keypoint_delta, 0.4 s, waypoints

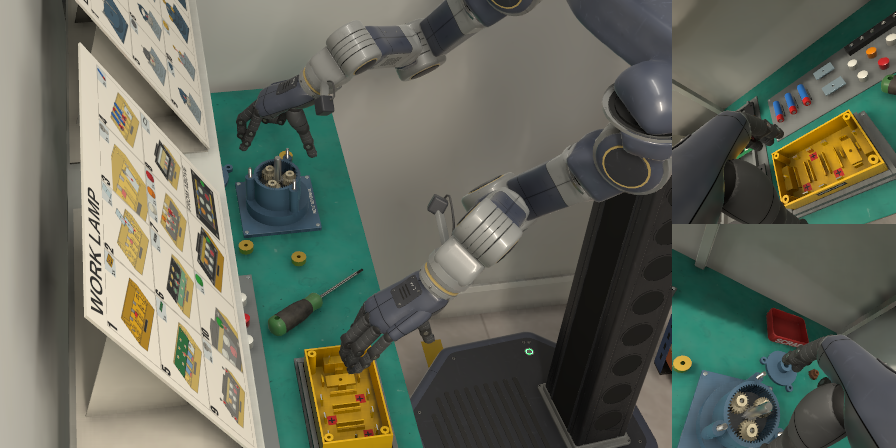R -62 1224 1419, -2 100 0, -99 -3 15, 96, tips 15 -12 123, 23 102 125, 6 101 125, -10 40 66, -21 39 59. L 109 1207 986, 0 100 0, 96 0 27, 96, tips 15 12 123, 21 -106 124, 4 -106 125, -13 -107 122, -28 -104 102. Base. Camera 2146, 2 70 71, 100 -3 0

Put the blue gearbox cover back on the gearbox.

R496494502485499503517500498t500512501i501490500m500492500r500500500l500500500 L500500500 B500500500
